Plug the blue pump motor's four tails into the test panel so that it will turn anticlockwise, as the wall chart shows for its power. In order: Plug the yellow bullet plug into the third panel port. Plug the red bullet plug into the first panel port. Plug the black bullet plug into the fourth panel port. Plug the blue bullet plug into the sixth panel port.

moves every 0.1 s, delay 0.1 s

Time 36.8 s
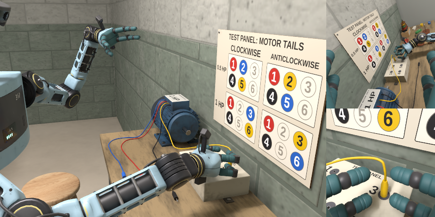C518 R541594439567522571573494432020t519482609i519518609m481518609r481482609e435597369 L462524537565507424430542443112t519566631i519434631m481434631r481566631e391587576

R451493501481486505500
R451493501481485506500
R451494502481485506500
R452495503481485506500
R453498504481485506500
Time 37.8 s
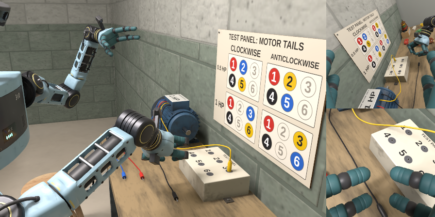C518 R503594442533567567594480473020t519482609i519518609m481518609r481482609e433585356 L462524537565507424430542443112t519566631i519434631m481434631r481566631e391587576

R461516508480485505500
R463516508481485505500
R465516508483487505500
R471514507485489505500
R478511505489492504500
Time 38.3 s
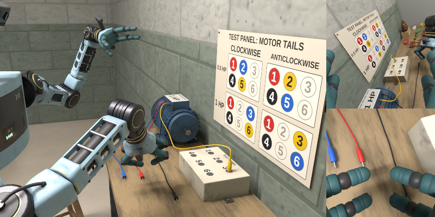C518 R488601445517584552598482498020t519482609i519518609m481518609r481482609e437582359 L462524537565507425430542443112t519566631i519434631m481434631r481566631e391587576

R485506503493494502500
hold
R496500499498498501500
hold
hold
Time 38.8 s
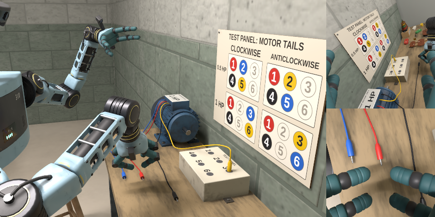C518 R483603446511589545599485506020t519482609i519518609m481518609r481482609e438582361 L462524537565507425430542443112t519566631i519434631m481434631r481566631e391587576

R499500500500500500500
hold
R499503504497499500500
R499505509493498501500
R499510516488496502500
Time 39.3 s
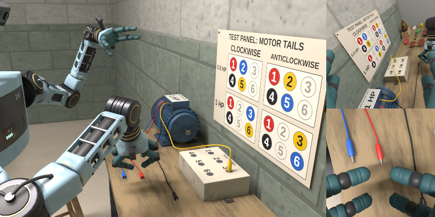C518 R483604447510589543599486507020t519482609i519518609m481518609r481482609e439581363 L462524537565507425430542443112t519566631i519434631m481434631r481566631e391587576

R499514521484495502500
R499517526481493503500
R499518528479493503500
R498519529479493503500
R498520528479493503500
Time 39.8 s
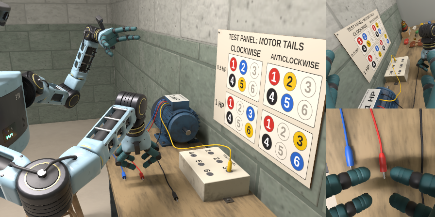C518 R483611456503598521598493518020t519482609i519518609m481518609r481482609e448577381 L462524537565507425430542443112t519566631i519434631m481434631r481566631e391587576

R498524522483494502500
R499528515488496501500
R499527508
R499522503
R499513500
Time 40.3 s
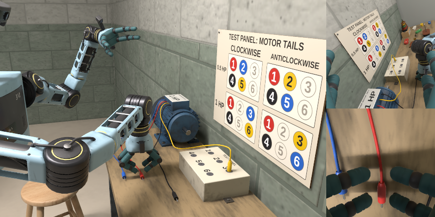C518 R482621463500600501597500525020t519482609i519518609m481518609r481482609e449577394 L462524537565507425430542443112t519566631i519434631m481434631r481566631e391587576

hold
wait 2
R499502499
Ri500501500
Rt500505500i500495500m500495500r500504500
R499503499
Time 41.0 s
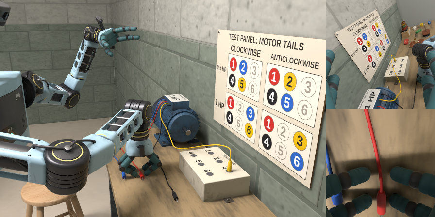C518 R482623463500600501597499525020t519482609i519518609m481518609r481482608e449577394 L462524537565507425430542443112t519566631i519434631m481434631r481566631e391587576

hold
Rt500504501i500496501m500496501r500504501
Rt500504501i500496501m500496501r500504501
Rt500504501i500496501m500496501r500504501
Rt500505501i500495501m500501501r500498501
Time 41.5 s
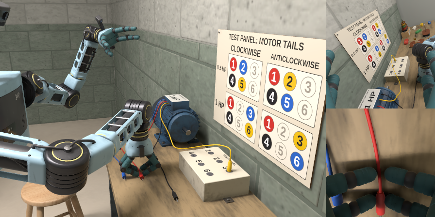C518 R482623464500600501597499525005t519490609i519511609m481511609r481488608e449577394 L462524537565507425430542443112t519566631i519434631m481434631r481566631e391587576

Rt500505500i500495500
Rt500505500i500495500
R499504499t500505500i500495500
R499499499t500502499i500497498m500497499r500503499e499504501
R499491499t500507494i500489491m500489492r500511493
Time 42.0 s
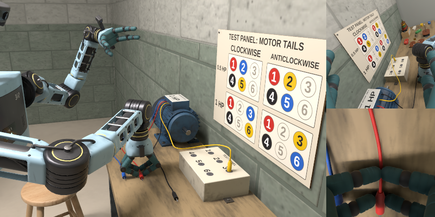C518 R482623464500600501597499525000t519494610i519508610m481512609r481486609e449578394 L462524537565507425430542443112t519566631i519434631m481434631r481566631e391587576

R501481499501501500500t500511489i500483484m500483486r500518486
R503471499504502499500t500512488i500481481m500482484r500518484
R507465500509504497500t500511490i500482483m500483486r500517486
R510462501514507496500
R515461502518509496500m500484486
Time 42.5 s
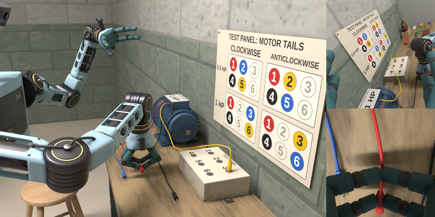C518 R484614464502600507598497522000t519496607i519506608m481509607r481489608e450575392 L462524537565507425430542443112t519566631i519434631m481434631r481566631e391587576

R517461502520510495500
R520464503521510495500
R523468502521511495500
R527474502521511495500
R530480502521511495500
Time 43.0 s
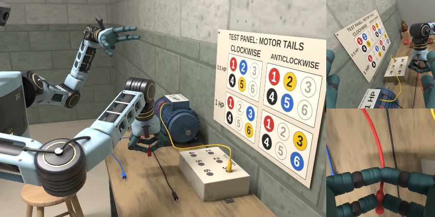C518 R493599466511593534599487505000t519496607i519506608m481509607r481489608e449574385 L462524537565507424430542443112t519566631i519434631m481434631r481566631e391587576

R533484502521511494500
R534486501521511494500
R534487502521511494500
R535488502521511494500
R535488502521511494500i500483484
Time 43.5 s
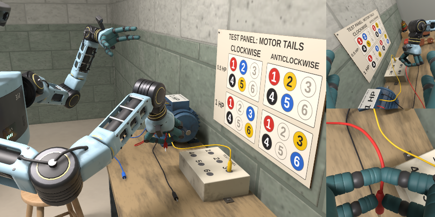C518 R507592468524579557597481485000t519496607i519506608m481509607r481489608e448578382 L462524537565507425430542443112t519566631i519434631m481434631r481566631e391587576

R535488502522511494500
R535489502522511494500e496517504
R535488502522511494500
R535489502521511494500
R535489503521511494500
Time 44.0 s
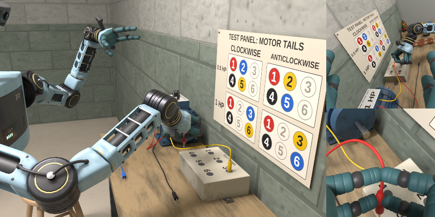C518 R522587470539557573592483465000t519496607i519506608m481509607r481489608e446583384 L462524537565507425430542443112t519566631i519434631m481434631r481566631e391587576

R534490503521511494500
R532491503521512494500
R528496503521512494500
R523503503521512494500
R518509503521511494500
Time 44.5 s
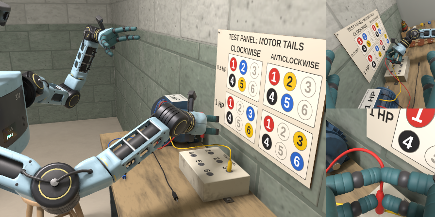C518 R536583472554531578584489447000t519496607i519506608m481509607r481489608e445589388 L462524537565507425430542443112t519566631i519434631m481434631r481566631e391587576

R512513502519510494500
R508514501517509495500
R505512500513507496500
R502508500509505497500
hold
